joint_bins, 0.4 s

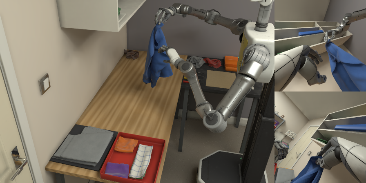R joints 55 69 -33 117 100 -23 -6, 666 -139 602, 39 66 -65, 33 56 76, 0, tips 17 42 134, 26 56 136, 2 53 135, -11 44 128. L joints 24 39 -37 130 -6 -28 52, 593 51 457, 65 -58 -49, -37 32 -87, 48, tips 13 -19 134, 25 -83 135, 6 -83 135, -11 -84 132. Torso joints 858. Base. Camera 378 1663 1195, 20 -83 -53, -97 -24 0

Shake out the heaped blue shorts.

128 128 128 128 128 128 128 0 128 128 128 128 128 128 128 128 128 128 128 128 128 90 132 102 111 161 116 118 128 128 128 128 128 128 128 128 128 128 128 128 128 128 128 128
